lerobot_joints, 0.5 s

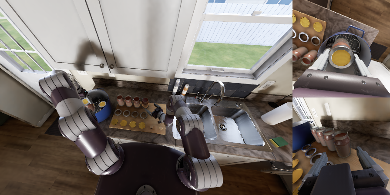R joints -12 79 16 91 -33 -80 -3, 529 32 106, 68 69 -25, 71 -71 0, 94. L joints 45 39 16 71 0 53 -37, 406 541 280, 0 0 -100, -14 99 0, 70. Torso joints 940. Base. Camera 19 14 899, 62 8 -78, 12 -99 0
{"right_j1.pos": -11.7, "right_j2.pos": 78.7, "right_j3.pos": 15.7, "right_j4.pos": 90.7, "right_j5.pos": -32.8, "right_j6.pos": -79.8, "right_j7.pos": -2.8, "right_grip.pos": 100, "left_j1.pos": 45.3, "left_j2.pos": 39.1, "left_j3.pos": 16.0, "left_j4.pos": 71.3, "left_j5.pos": -0.3, "left_j6.pos": 53.5, "left_j7.pos": -37.0, "left_grip.pos": 75, "t1.pos": 939.5, "forward.pos": 0.0, "left.pos": 0.0, "turn_left.pos": 0.0}

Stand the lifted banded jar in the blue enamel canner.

{"right_j1.pos": -11.7, "right_j2.pos": 78.7, "right_j3.pos": 15.8, "right_j4.pos": 90.8, "right_j5.pos": -32.8, "right_j6.pos": -79.9, "right_j7.pos": -2.9, "right_grip.pos": 100, "left_j1.pos": 45.6, "left_j2.pos": 47.6, "left_j3.pos": 19.4, "left_j4.pos": 68.4, "left_j5.pos": -0.3, "left_j6.pos": 44.5, "left_j7.pos": -36.3, "left_grip.pos": 54, "t1.pos": 939.8, "forward.pos": -0.2, "left.pos": 0.2, "turn_left.pos": 0.0}
